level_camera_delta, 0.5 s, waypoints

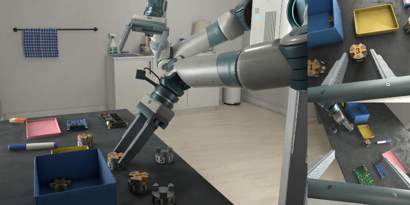R -53 83 1112, -26 66 -71, -97 -13 22, 128. L -82 316 737, -59 79 -19, -30 0 95, 60. Camera 345, 0 23 97, 100 0 0

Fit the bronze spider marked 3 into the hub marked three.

L522426506500500500544
